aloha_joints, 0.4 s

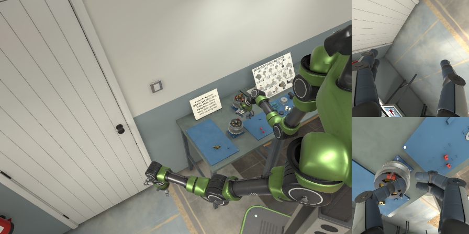R joints 55 6 87 37 -78 110, 393 -550 960, 0 0 -100, -98 -20 0, 18, tips 0 -18 130, 12 17 131, -12 17 131. L joints 0 38 50 0 -99 0, 727 220 1018, 48 0 -88, -88 0 -48, 126, tips 0 75 145, 12 -74 147, -12 -74 147. Torso joints 833. Base. Camera 211 614 2184, 40 -58 -71, -89 -43 -15
[0.000, 0.655, 0.879, 0.000, -1.731, 0.001, 1.00, 0.000, 0.075, 0.145, 0.012, -0.074, 0.147, -0.012, -0.074, 0.147, 0.960, 0.101, 1.518, 0.651, -1.353, 1.921, 0.14, 0.000, -0.018, 0.130, 0.012, 0.017, 0.131, -0.012, 0.017, 0.131, 0.833, 0.000, 0.000, 0.000]

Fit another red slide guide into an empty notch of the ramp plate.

[0.000, 0.658, 0.873, -0.001, -1.728, 0.001, 1.00, 0.000, 0.075, 0.145, 0.012, -0.074, 0.147, -0.012, -0.074, 0.147, 1.172, -0.030, 1.540, 0.668, -1.272, 1.838, 0.14, 0.000, -0.018, 0.130, 0.012, 0.017, 0.131, -0.012, 0.017, 0.131, 0.833, 0.000, 0.000, 0.000]
